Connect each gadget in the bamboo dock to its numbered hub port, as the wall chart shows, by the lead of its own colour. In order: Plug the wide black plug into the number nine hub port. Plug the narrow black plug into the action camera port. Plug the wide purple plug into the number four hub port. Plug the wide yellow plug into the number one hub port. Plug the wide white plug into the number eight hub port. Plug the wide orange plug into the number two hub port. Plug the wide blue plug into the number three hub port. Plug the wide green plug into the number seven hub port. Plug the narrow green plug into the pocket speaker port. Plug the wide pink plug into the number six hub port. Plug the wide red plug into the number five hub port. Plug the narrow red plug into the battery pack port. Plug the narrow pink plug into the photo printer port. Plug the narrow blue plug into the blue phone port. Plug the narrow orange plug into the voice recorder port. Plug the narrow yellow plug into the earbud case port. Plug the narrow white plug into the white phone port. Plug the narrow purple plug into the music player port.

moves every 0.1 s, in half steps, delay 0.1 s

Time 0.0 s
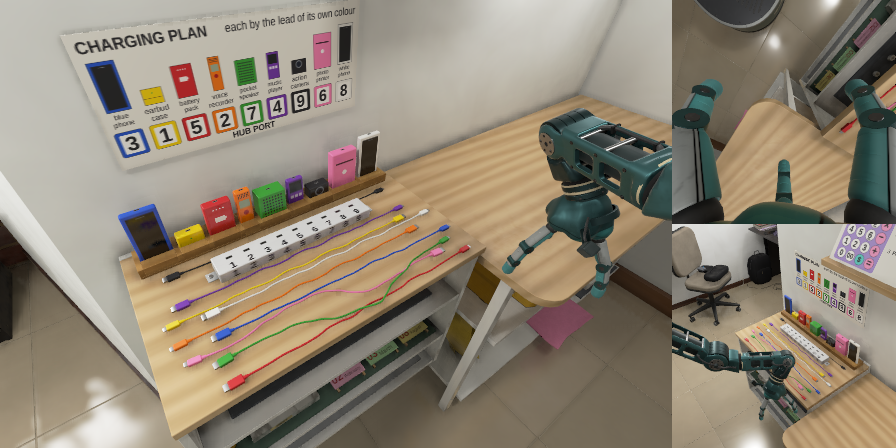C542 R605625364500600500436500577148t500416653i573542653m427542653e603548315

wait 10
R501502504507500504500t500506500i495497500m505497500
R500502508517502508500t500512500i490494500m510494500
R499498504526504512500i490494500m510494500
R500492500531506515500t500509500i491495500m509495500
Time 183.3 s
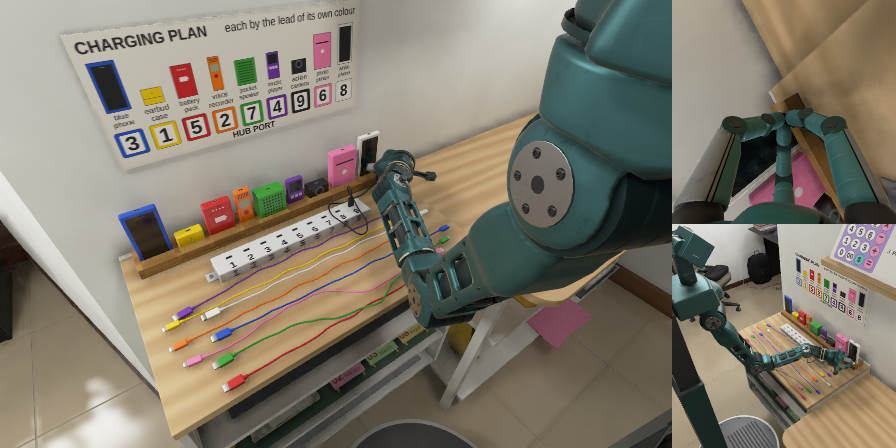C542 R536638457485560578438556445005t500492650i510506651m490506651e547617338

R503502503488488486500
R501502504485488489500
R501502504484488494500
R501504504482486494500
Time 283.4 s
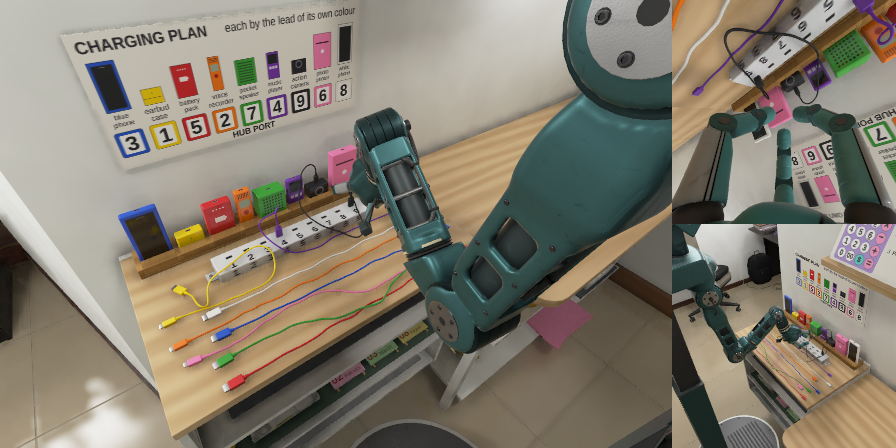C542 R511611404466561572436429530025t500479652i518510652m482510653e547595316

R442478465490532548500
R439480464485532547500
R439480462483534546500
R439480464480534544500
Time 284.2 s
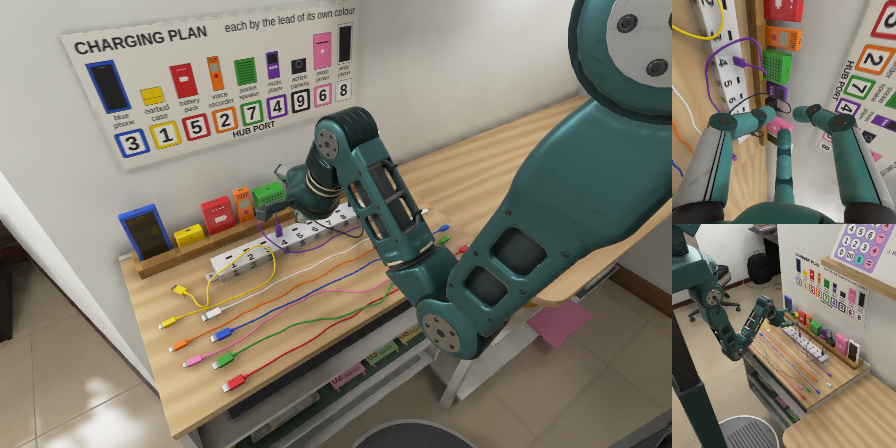C542 R485602388467555577514423562025t500479652i518510652m482510653e543595315

R438488460468532537500
R440492460465532534500
R440492460463532532500
R440492460463532532500
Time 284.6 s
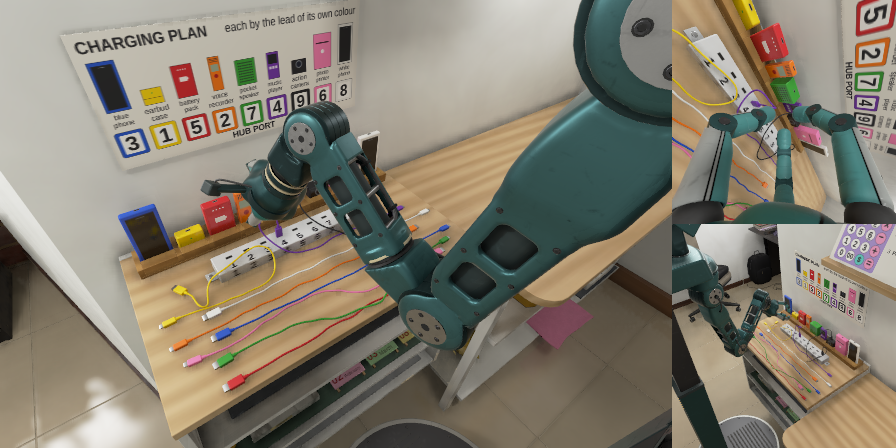C542 R471600378470565570549448570025t500479652i518510652m482510653e537594318

R441492462462532530500
R444494465460530529500
R446496466460530529500
R447498470460532529500
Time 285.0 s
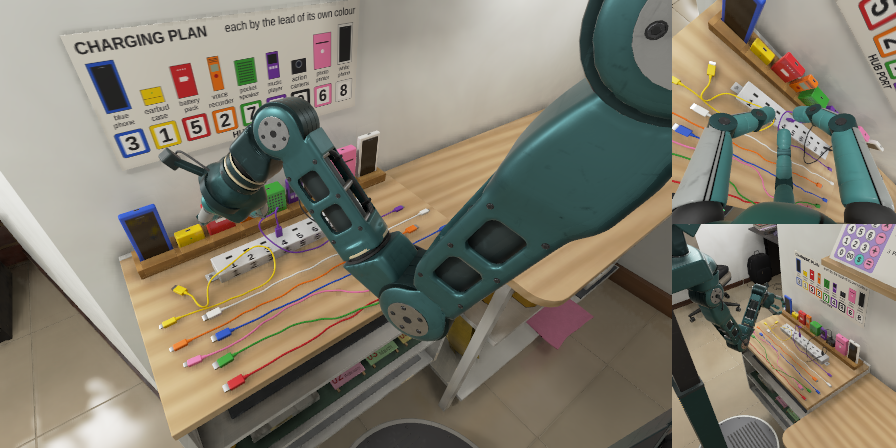C542 R458599370470577556574482564025t500479652i518510652m482510653e531592320

R450502474459532527500
R453504477459530527500
R456508482457530527500
R459514486457530527500
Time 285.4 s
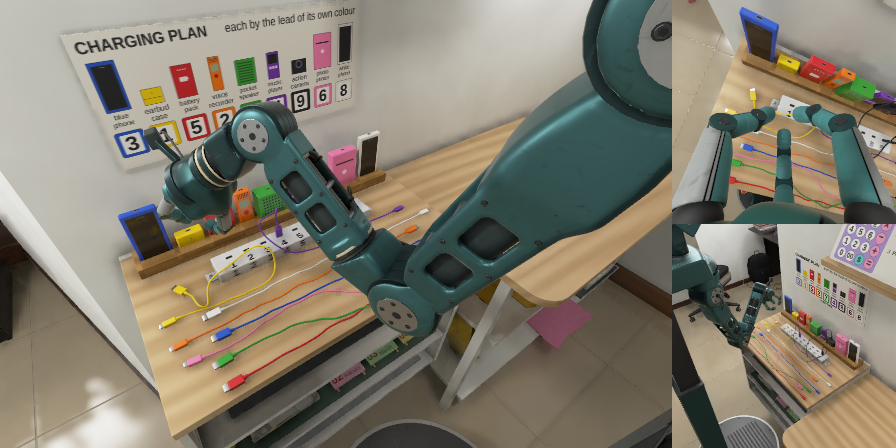C542 R446599363465585539588516545025t500479652i518510652m482510653e528591320

R463518491459530527500
R467522494459530527500
R474524496461528526500
R483524496467524523500
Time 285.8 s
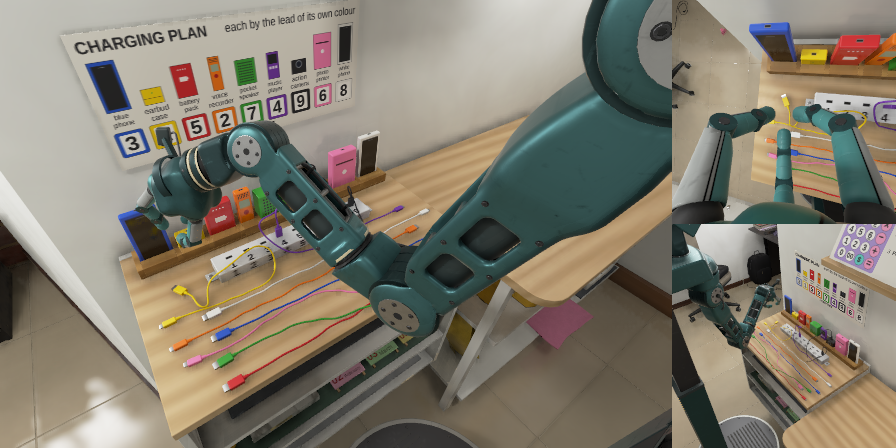C542 R438603360454587521589543514025t500479652i518510652m482510653e529591320

R489524499474520519500
R492518500481514515500
R496512499486510512500
R500506498493506506500
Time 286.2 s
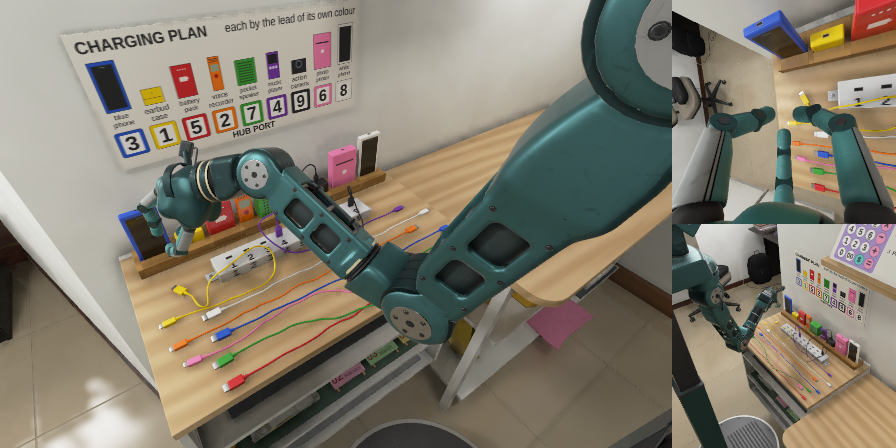C542 R434608360444582510582557490025t500479652i518510652m482510653e533593318

hold
hold
hold
R500504500
R500516500e500514500
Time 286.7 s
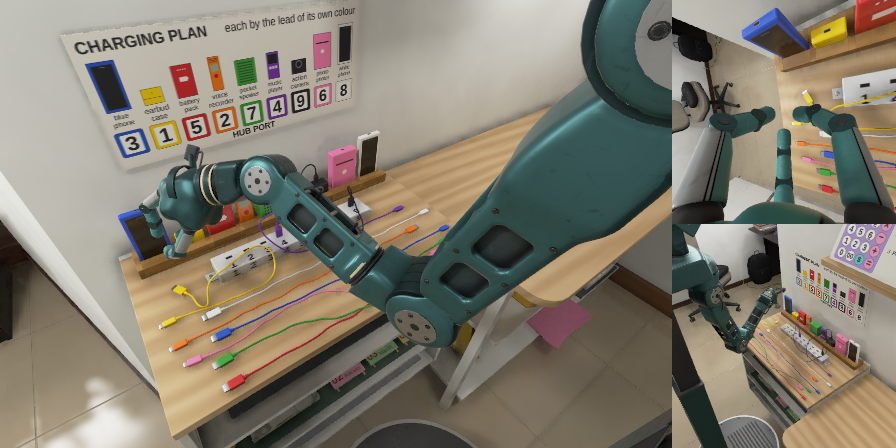C542 R434608359442581509580558486025t500479652i518510652m482510653e534593318

R500530500e500532500
R500544500e500542500
R498552500e502542500
R500548500e502540500
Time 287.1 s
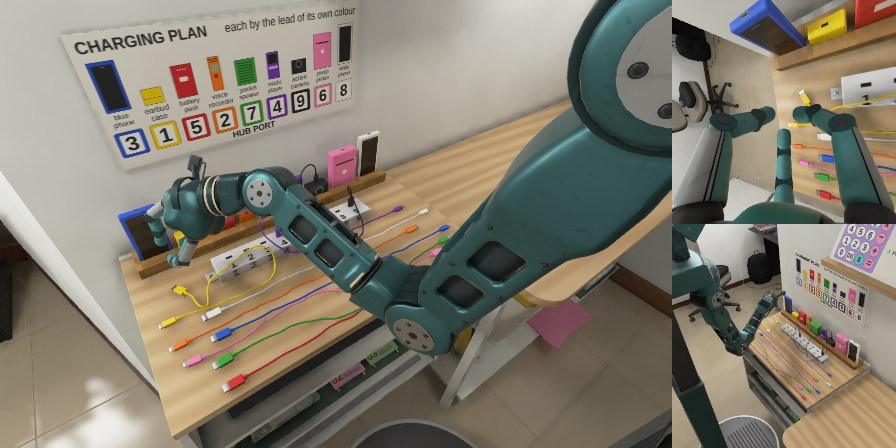C542 R434615360442581510580558486025t500479652i518510652m482510653e534599317

R500540500e500540500
R500538500e500540500
R500538500e500540500
R500540500e500540500
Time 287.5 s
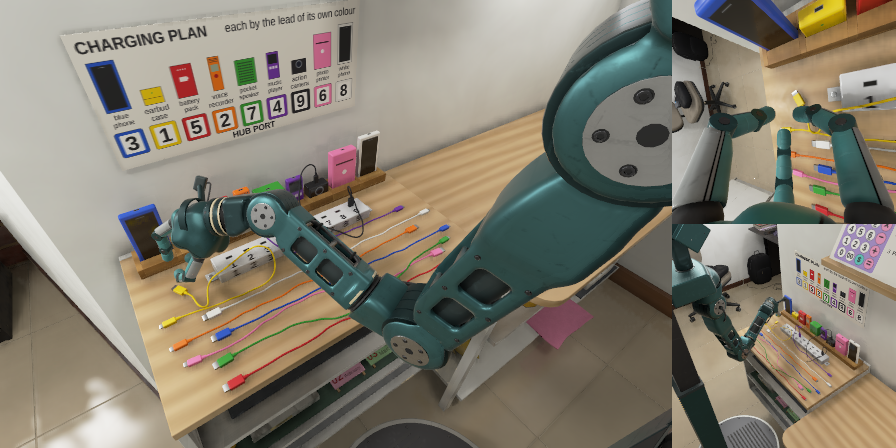C542 R434624360442581510580558486025t500479652i518510652m482510653e534608317

R500540500e500540500
R500532500e498540500
R500518500e497530503
R500504500
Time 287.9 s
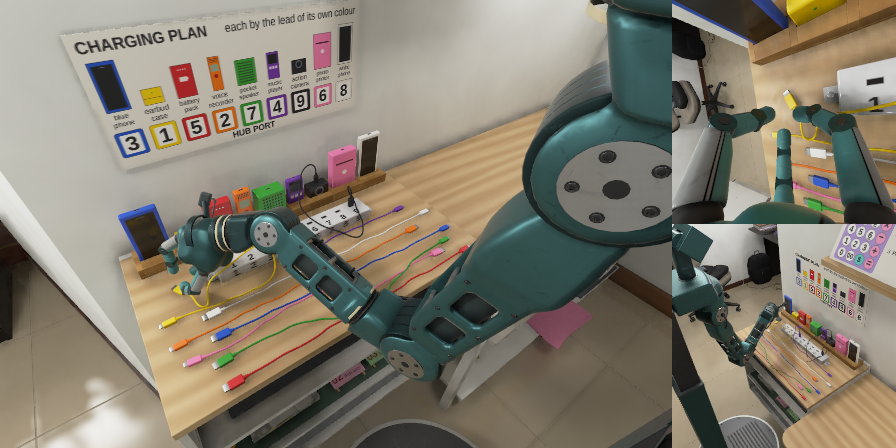C542 R434633359442581510580558486025t500479652i518510652m482510653e534616317

hold
hold
hold
hold
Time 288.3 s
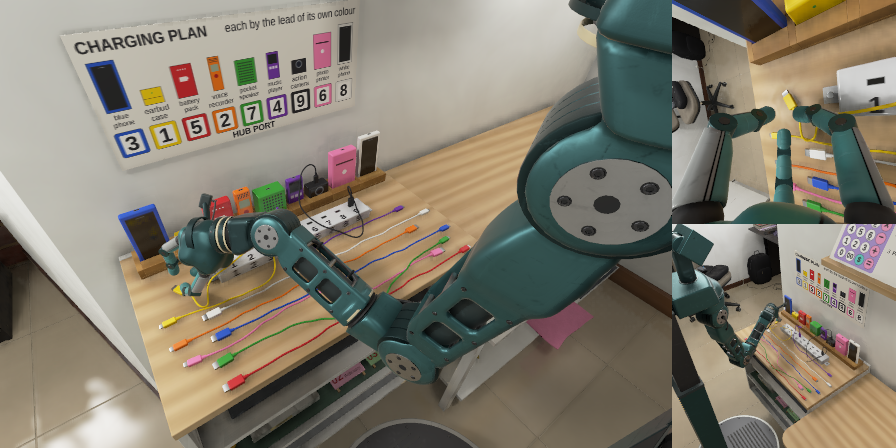C542 R434633359442581510580558486025t500479652i518510652m482510653e534618318

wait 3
R494508501
R484516504
R478522504
R476526504
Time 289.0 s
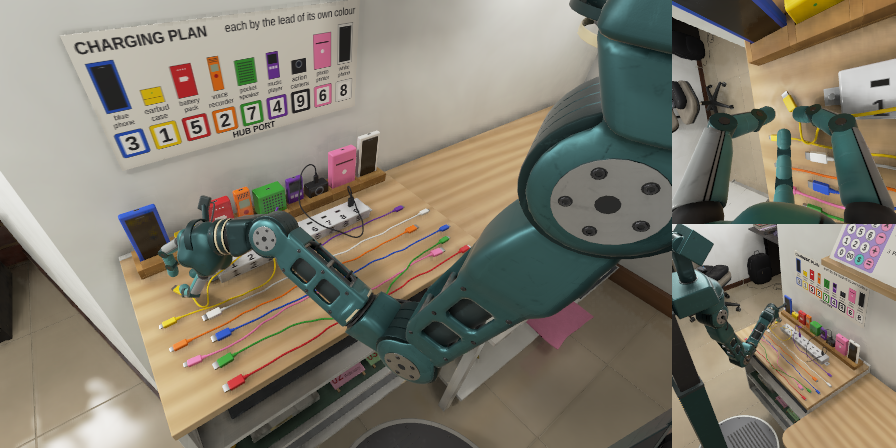C542 R432635360442581509580558486025t500479652i518510652m482510653e533618318

R478528504
R484524502500500502500
R490520502
R494516501
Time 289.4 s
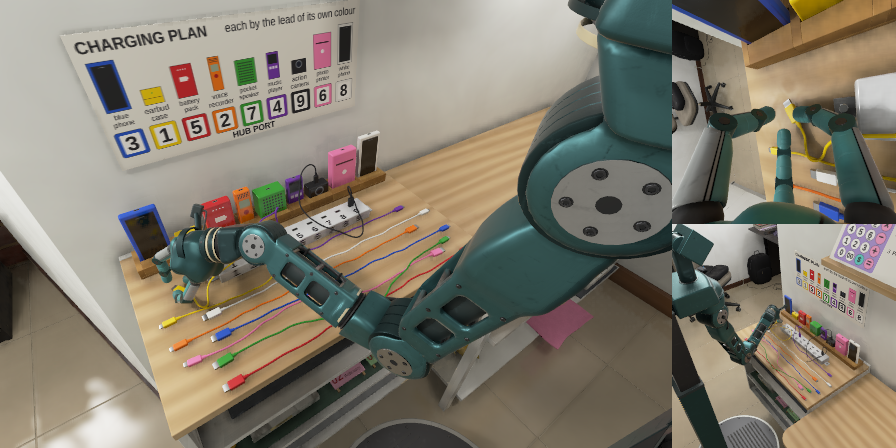C542 R428641360442581509580559486025t500479652i518510652m482510653e531617319

R497510497500500502500
R500508492501500504500
R501504489501500506500
R499500488501500506500
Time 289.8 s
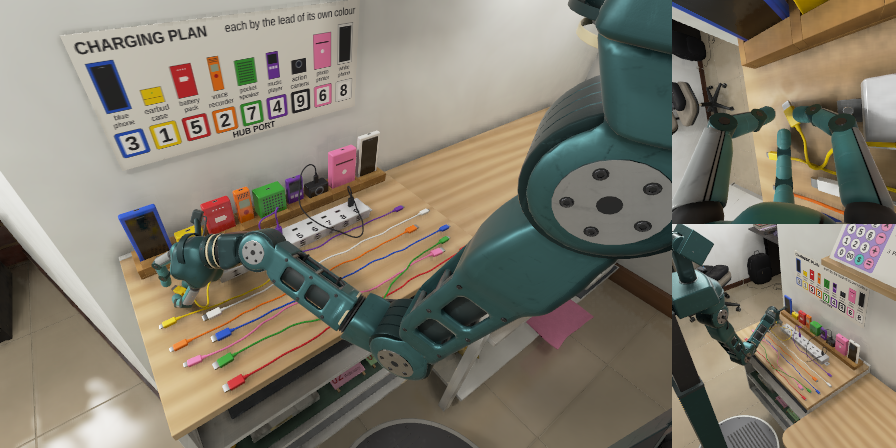C542 R427643360440580510578561487025t500479652i518510652m482510653e532617318

R499500488501500506500
R499502490501500506500
R499504490500500506500
R500506492500500506500
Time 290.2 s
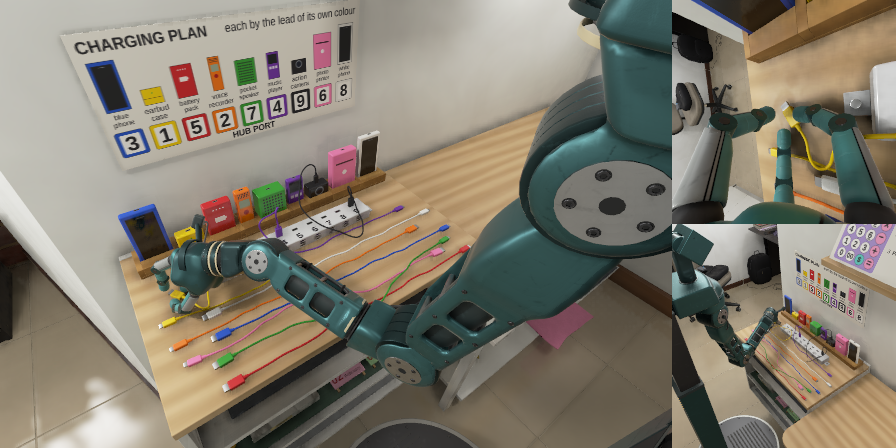C542 R427643358437577511576564487025t500479652i518510652m482510653e533618316

R500506494
R499506496
hold
hold
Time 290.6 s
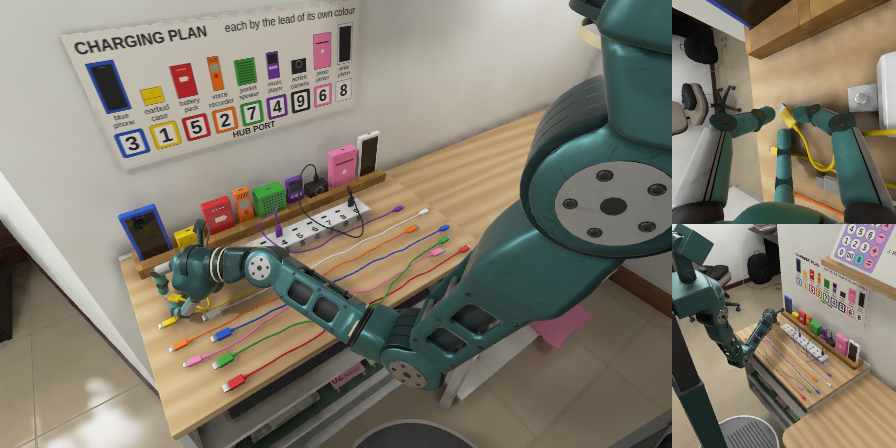C542 R426644356435575511574566487025t500479652i518510652m482510653e534618316

hold
hold
R499502502500504500500t500503500i498499500m503498500
R499504502500506500500t500505500i496498500m504498500
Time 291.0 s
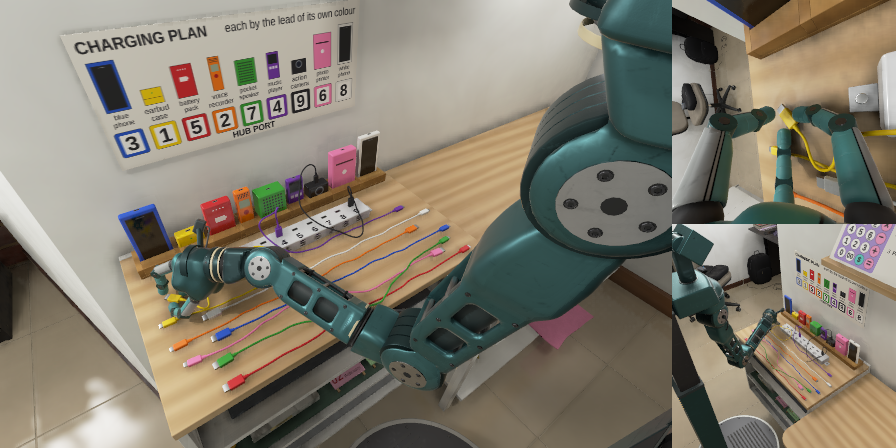C542 R426644356435575511574566487025t500479652i518510652m483510652e534618316

R499504502502506500500m504498500
R499504502500506500500t500504500i497498500m503498500
R499504502500504500500t500501499i498499499m503498498
Rt500504498i494497497m507496496
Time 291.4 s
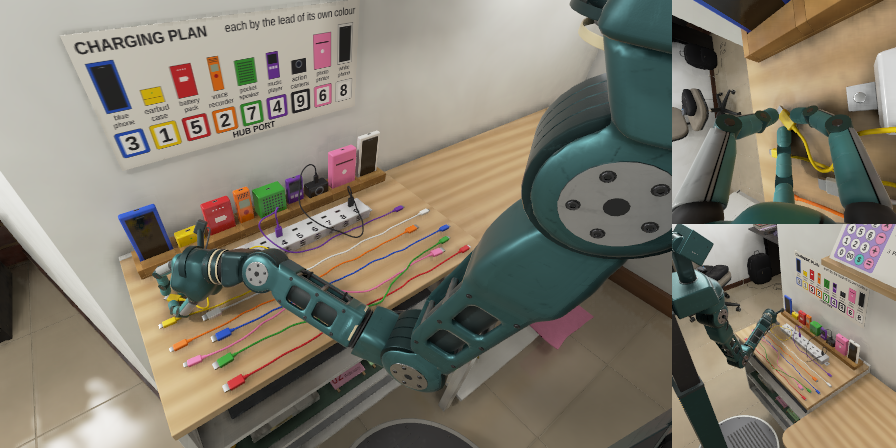C542 R426645357436575514573566484016t500485652i515509652m486508653e534618315

Rt500504497i493496496m508496495
R500502500t500503498m507496496
hold
hold
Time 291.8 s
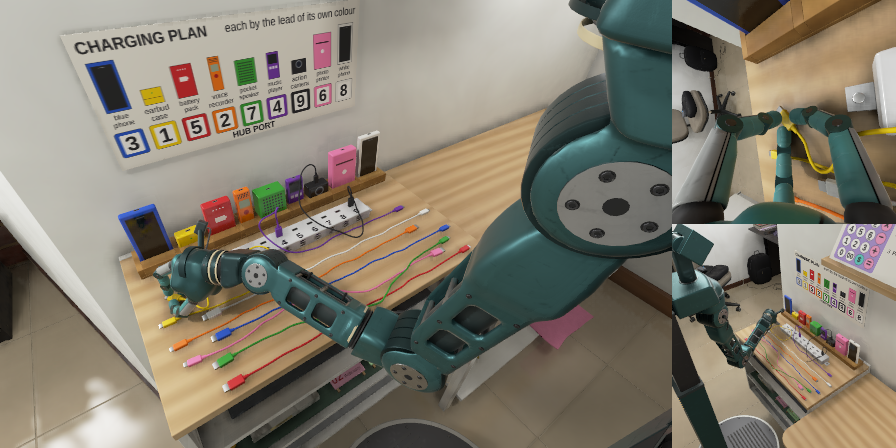C542 R426645357436575514574566484013t500488649i514508651m487508651e534618315

Rm507496497
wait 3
R498488500501498498500
R497476503503494495500
R492474508510486489500
